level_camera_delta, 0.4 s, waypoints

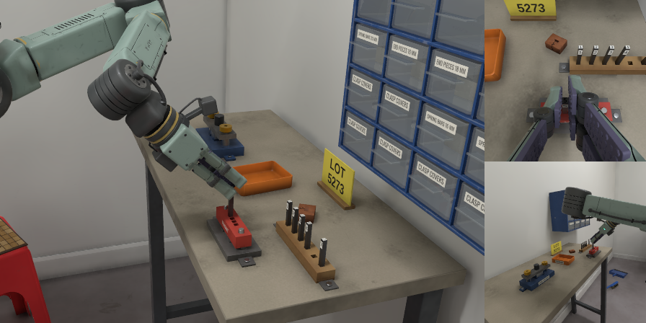R -9 402 830, 67 71 24, 33 1 -94, 6. Base. Camera 508, 1 40 92, 100 -3 0

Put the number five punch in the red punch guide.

R500515500500500500494 B500500500
